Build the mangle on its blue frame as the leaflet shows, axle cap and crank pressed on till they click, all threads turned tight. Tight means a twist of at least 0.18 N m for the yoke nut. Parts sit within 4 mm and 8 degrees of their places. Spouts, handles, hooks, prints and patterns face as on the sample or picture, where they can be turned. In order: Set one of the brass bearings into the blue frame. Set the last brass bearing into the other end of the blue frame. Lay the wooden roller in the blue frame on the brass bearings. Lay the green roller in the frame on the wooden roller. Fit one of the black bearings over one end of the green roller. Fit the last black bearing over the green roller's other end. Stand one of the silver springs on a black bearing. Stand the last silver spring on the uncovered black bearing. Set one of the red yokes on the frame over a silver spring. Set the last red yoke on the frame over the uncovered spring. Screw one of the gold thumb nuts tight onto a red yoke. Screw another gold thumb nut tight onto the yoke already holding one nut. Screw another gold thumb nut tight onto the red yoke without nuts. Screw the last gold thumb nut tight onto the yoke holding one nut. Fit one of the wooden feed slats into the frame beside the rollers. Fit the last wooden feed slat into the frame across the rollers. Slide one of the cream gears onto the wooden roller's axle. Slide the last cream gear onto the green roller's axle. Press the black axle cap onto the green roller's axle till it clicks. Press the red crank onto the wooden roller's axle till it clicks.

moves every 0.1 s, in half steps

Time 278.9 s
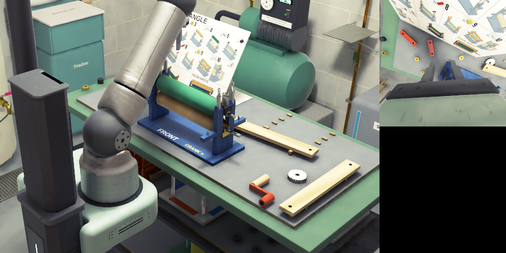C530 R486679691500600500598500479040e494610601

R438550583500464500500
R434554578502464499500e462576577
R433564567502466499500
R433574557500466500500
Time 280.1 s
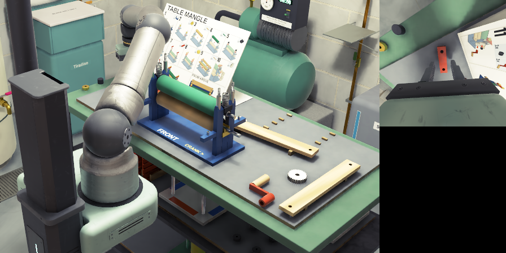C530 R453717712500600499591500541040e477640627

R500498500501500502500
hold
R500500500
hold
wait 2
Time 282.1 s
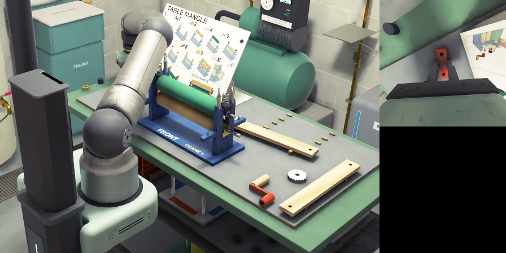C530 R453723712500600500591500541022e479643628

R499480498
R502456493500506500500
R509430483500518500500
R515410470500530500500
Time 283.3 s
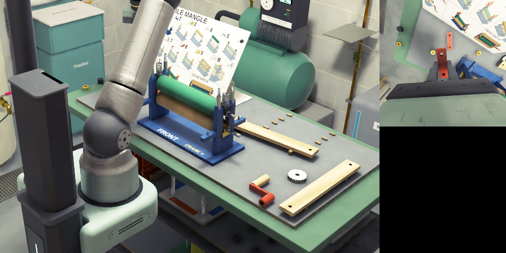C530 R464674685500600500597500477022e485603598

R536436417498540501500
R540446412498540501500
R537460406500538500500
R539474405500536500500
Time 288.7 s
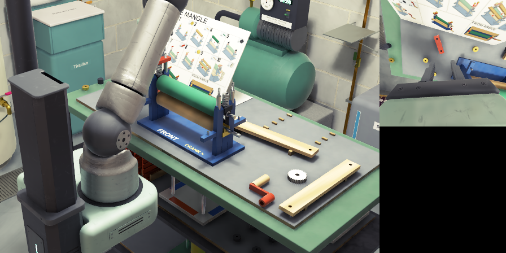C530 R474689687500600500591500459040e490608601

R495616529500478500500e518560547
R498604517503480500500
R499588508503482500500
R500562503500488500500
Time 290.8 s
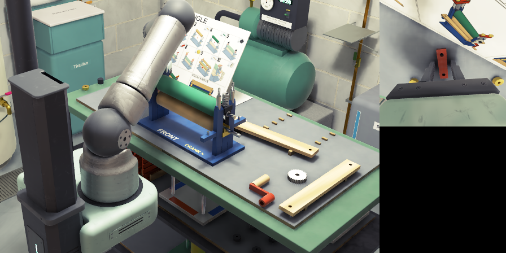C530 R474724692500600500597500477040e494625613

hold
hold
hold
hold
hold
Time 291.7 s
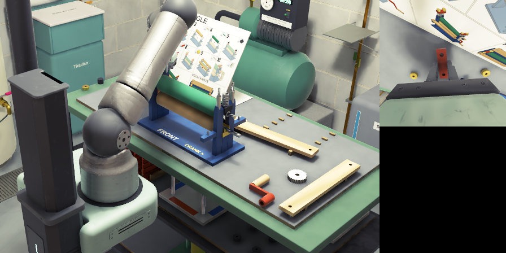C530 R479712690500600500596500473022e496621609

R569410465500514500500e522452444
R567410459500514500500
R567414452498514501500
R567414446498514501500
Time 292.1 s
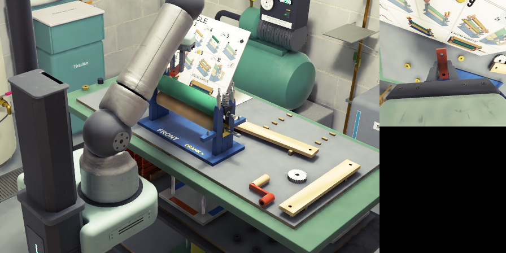C530 R495692680500600500593501463022e500609595

R564420439500514500500
R562426430499514498500
R558430423499514498500e499452422
R553436416500514500500
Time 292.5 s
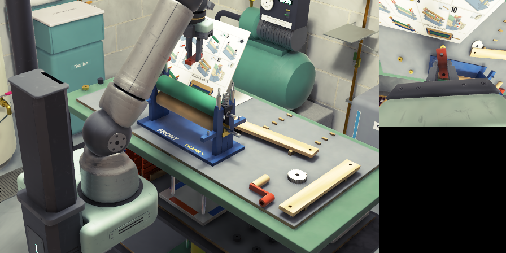C530 R508676664500600500588500453022e500598579

R553442409498514501500
R549448404498514501500
R545456400500514500500
R540460393500514500500
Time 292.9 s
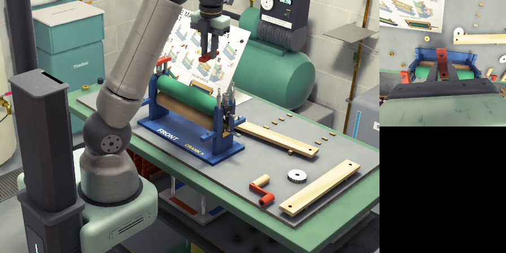C530 R519665642500600501583500444022e493588561

R535468390498514501500
R534476388497514500500
R530486387499514498500
R525494388500514500500
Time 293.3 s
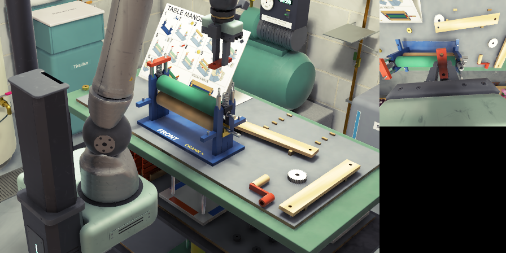C530 R526661617500600501576500435022e476580548

R520506400498512501500
R515516416498510501500
R509520441499508498500
R504518466499506498500
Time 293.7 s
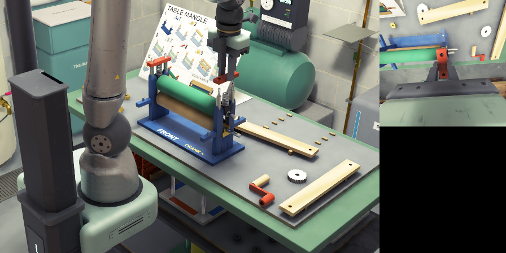C530 R529664601500600500571500430022e463578546

R502510486
R501502494
hold
hold
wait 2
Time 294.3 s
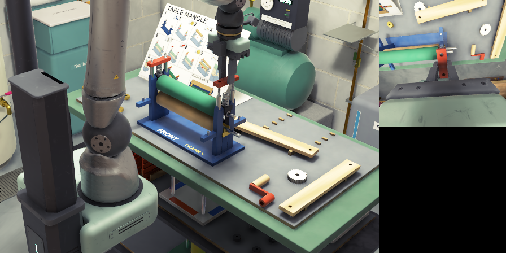C530 R529665600500600500570500429022e462578546

hold
R501502502
R501506502502498499500
R501508502
R500510500
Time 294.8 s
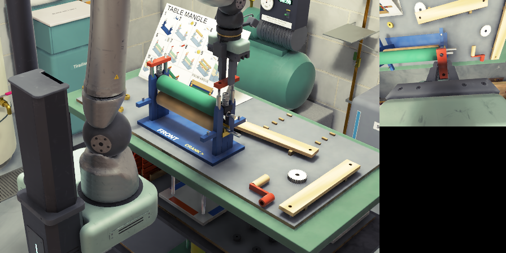C530 R529667600501600501571500430022e463578546

R500512500
R500510500
R500510500
R500510500
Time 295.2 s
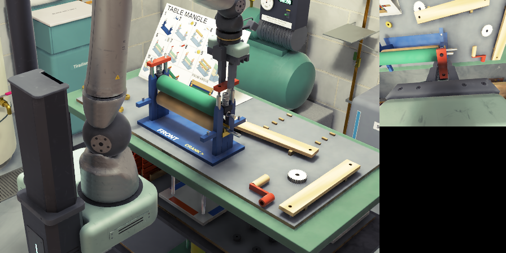C530 R529669600501600501571500430022e464578546

R500510500
R502510499
R502510499
R500510500
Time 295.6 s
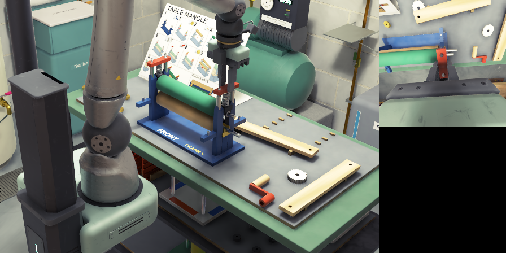C530 R529672600501600500571500430022e465578546

R500512500
R500510500
hold
hold
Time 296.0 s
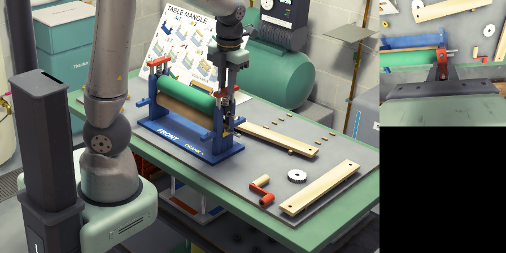C530 R529673600501600500571500430022e466578546

R500502500501500502512
hold
hold
hold
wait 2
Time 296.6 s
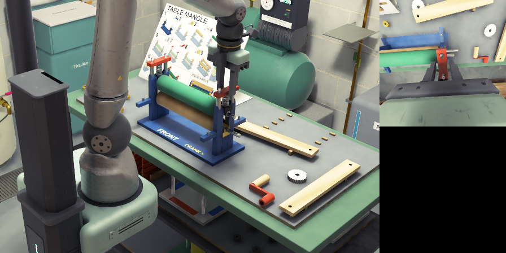C530 R529674600500600501571501430034e467578546

R497480503500500500508
R492462509500496500500
R468456533499488498500
R445458559499480498500
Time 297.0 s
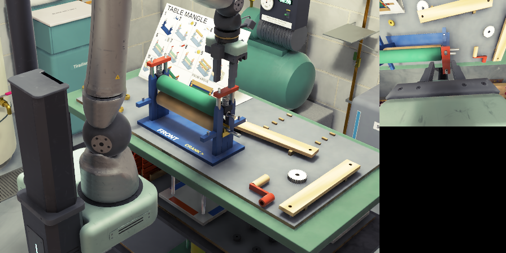C530 R526667603500600501574500433042e462578546

R432460575500474500500
R427466579500472500500
R424474581500472500500
R421480584500472500500
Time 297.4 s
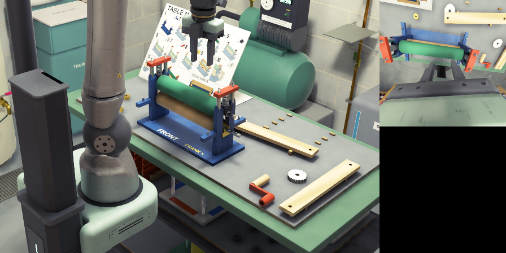C530 R510659621501600500586499450042e460578548

R424486584501472502500e547506511
R424492584501472502500
R424498584500472500500
R419506585500472500500
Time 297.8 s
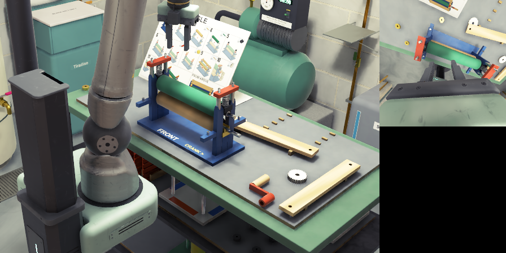C530 R492657639501600500595499470042e473580553

R422514585501472502500
R423520582501472502500
R426530580500472500500
R427540579500472500500
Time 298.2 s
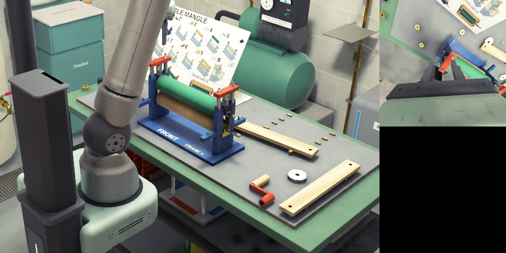C530 R475662657500600500600500491042e486587569

R430550576501472502500
R434560571501470502500e518552590
R440570566500470500500e513556587
R445582559502472499500e503554580
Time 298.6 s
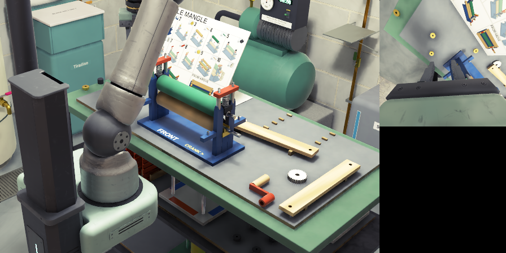C530 R460675673500600499599500513042e489599590

R453592550503472500500
R463598540501472502500
R474604531500472500500
R479604522500474500500
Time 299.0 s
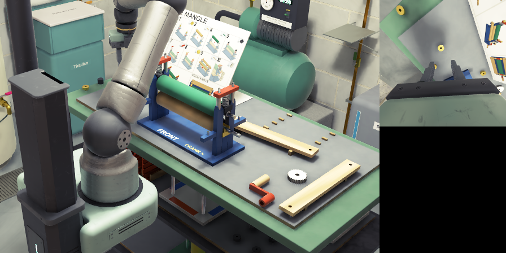C530 R451697683500600499594500534042e488611605

R486594514501476502500e508550539
R493582508501480502500e511544530
R498558504503486500500e508530519
R498536501502490499500
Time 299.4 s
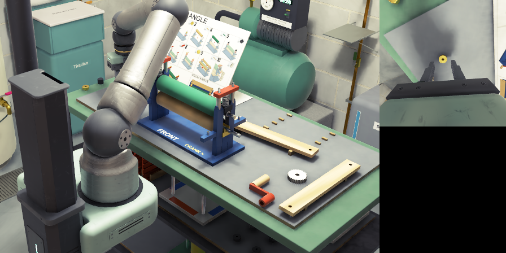C530 R449714685500600499588501547042e490621612

R500516500
R500504500
hold
hold
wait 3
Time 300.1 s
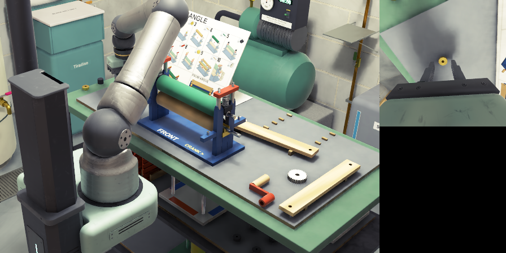C530 R449717685500600500587500550042e490622613

R500514500
R500528500
R500530500
R502524499
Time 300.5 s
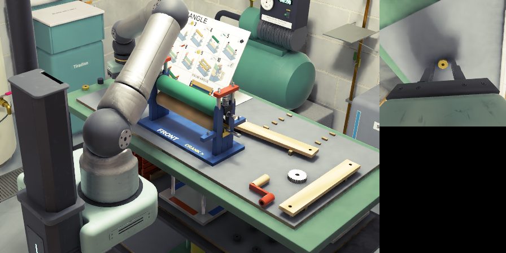C530 R449722685500600500587500550042e490624614

R502514499
hold
hold
R500500500500500500460
R501500502500500500460
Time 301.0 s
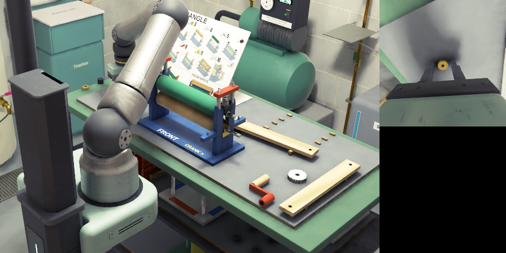C530 R449723685500600500587500550030e490624615

R500500500500500500470
R500500500
hold
hold
R502478499500494500500
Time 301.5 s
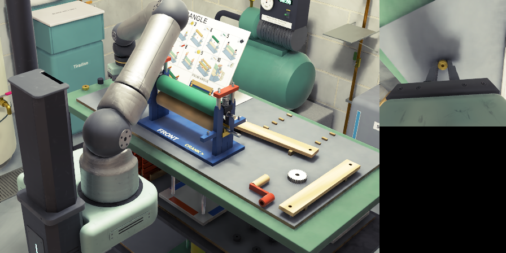C530 R449723685500600500587500550023e490624615

R505452496500486500500
R514424489500462500500
R521404481500438500500e533468458
R528394475498426501500
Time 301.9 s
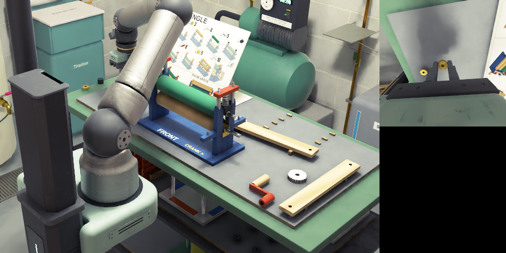C530 R452708683500600501569500572023e494618608

R533394474498422501500
R535396470500422500500
R538396464500422500500e533472445
R546402458499422498500e537480444
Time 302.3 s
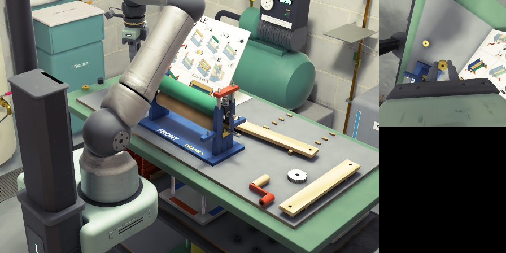C530 R460684676500600500516500599023e501611596

R555412453499422498500
R563428444500422500500
R571444438500424500500
R571466441498432501500e554508436
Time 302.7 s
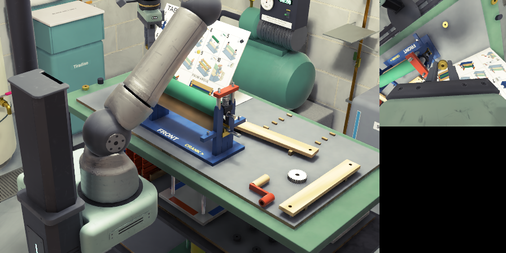C530 R474667664500600501458499591023e511607581

R561484448497442500500e551518449
R546494461499458498500
R528498475500474500500
R512500490500488500500
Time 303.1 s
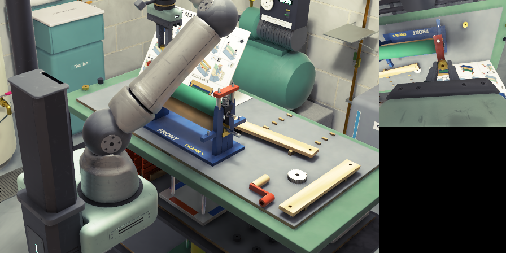C530 R484665655500600500430500572023e520610572

R503502497
hold
hold
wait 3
R500502500
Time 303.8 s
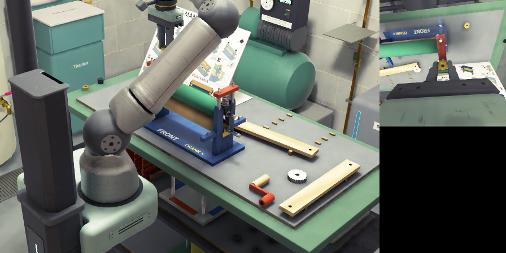C530 R485665654500600500430500571023e520610571

R501506502498498501500
R501510502
R500510500
R499510498
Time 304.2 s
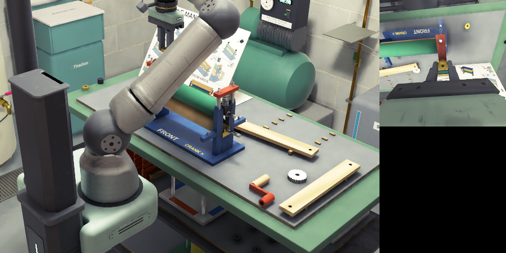C530 R485667655499600499429500570023e521611572

R500510500
R500512500
R500512500
R500510500
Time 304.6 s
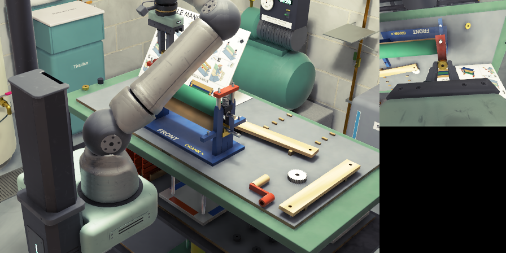C530 R485669655499600500429500570024e521612572

R500500500
hold
hold
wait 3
R500500500500546500500
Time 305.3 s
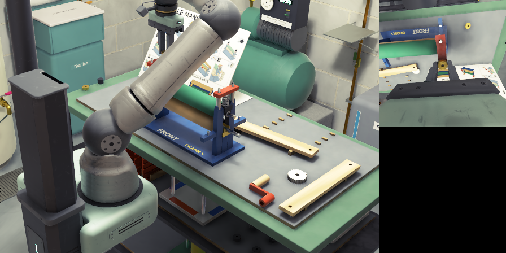C530 R485669655499600500432500574023e521612572

R500500500499592498500
R500500500497606500500e460456488
R500500500497608500500
R500500500497608500500e454460493
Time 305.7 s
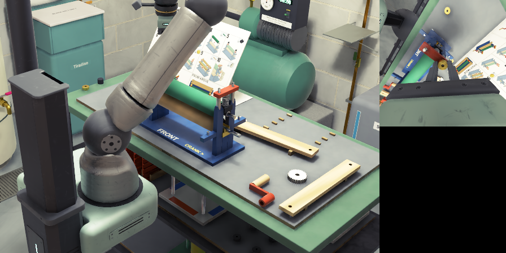C530 R485669655499600500508500600023e513602569

R500500500497608500500
R500500500497608500500
R500500500497608500500e453470499
R500500503497606500500
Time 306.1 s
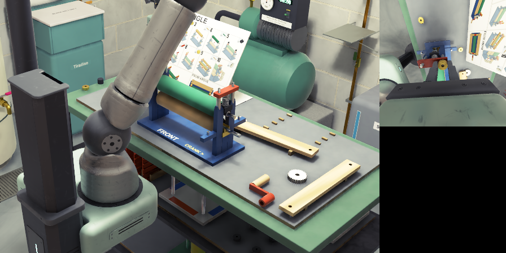C530 R485669654500600500579500562023e501594567

R500500503497606500500
R501500502497608500500e458480503
R501500502498608501500
R501500502499608498500
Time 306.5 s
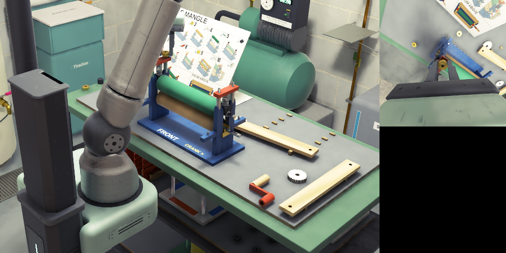C530 R485669654499600499599500484023e491589567

R501500502499606498500
R501500502499606498500e473492504
R501500502499608498500
R501500502499606498500
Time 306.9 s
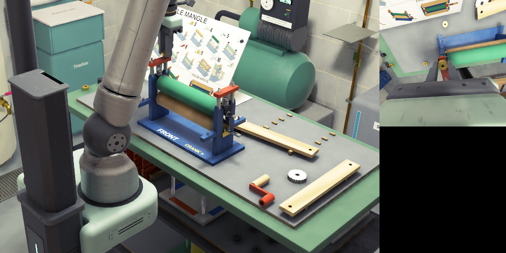C530 R485669654499600500555500417023e484586567

R501500502497606500500
R501500502497608500500
R501500502497608500500
R503500500497608500500e489498506
